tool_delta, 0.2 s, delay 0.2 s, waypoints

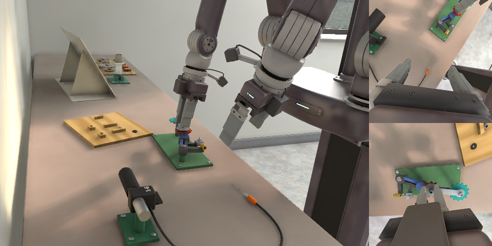R 21 332 922, -16 98 -9, -46 0 89, 20. L 139 248 670, -22 90 37, 69 -13 72, 94. Base. Camera 419, 3 34 94, 100 -7 0

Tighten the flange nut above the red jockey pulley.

R498499499505481442500 L500500500 B500500500
